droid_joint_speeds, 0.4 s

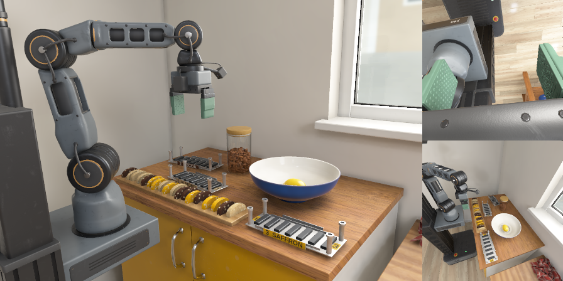R joints 47 -19 111 0 88 -47, 243 -199 1224, 0 0 -100, 0 -100 0, 94. Torso joints 518. Base. Camera -378 -805 1362, 73 64 -24, 65 -76 -3

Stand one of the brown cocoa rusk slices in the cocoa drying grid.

[-0.70, -0.33, 0.46, 0.00, -0.12, 0.70, 0.43, 0.000, 0.000, 0.000, 0.000]
